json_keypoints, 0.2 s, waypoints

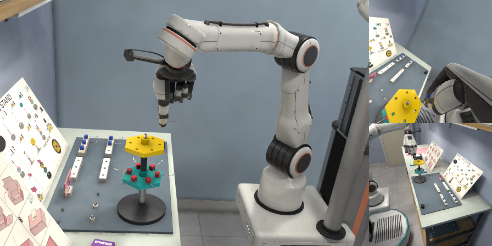R 487 107 298, 1 -4 -100, -3 -100 4, 0, tips 21 50 176, 23 79 178, 9 64 90, -15 60 80, -31 59 72. Base. Camera 543 1111 721, -11 -91 -40, -99 8 9
{"arm": {"points": [485.8, 111.9, 417.5, 487.0, 116.8, 297.2, 486.3, 96.8, 298.0], "thumb": [21.1, 50.2, 176.5], "index": [22.8, 79.4, 177.9], "middle": [9.3, 63.6, 89.5], "ring": [-14.6, 60.1, 79.9], "little": [-31.3, 59.4, 72.2]}, "base": [0.0, 0.0, 0.000]}

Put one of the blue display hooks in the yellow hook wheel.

{"arm": {"points": [489.0, 140.9, 412.5, 488.9, 146.7, 292.3, 489.0, 126.7, 292.9], "thumb": [21.8, 60.2, 174.1], "index": [23.9, 69.9, 174.7], "middle": [9.2, 62.9, 89.9], "ring": [-14.5, 59.7, 80.2], "little": [-30.6, 59.1, 72.4]}, "base": [-0.1, 0.5, 0.000]}
